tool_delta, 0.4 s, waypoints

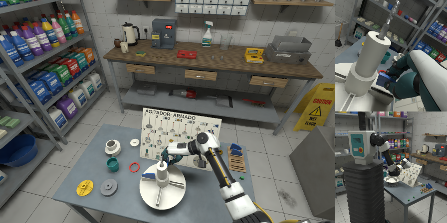R -4 677 393, -41 90 -10, -89 -38 24, 0, tips 15 39 124, 24 53 125, 6 54 125, -10 43 56, -22 42 51. Base. Head -18 42. Camera 845, 0 67 74, 100 0 0

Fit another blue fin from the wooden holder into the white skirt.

R496496508500500499500t505540477i494478488m499481488r500500500l500500500 B500500500
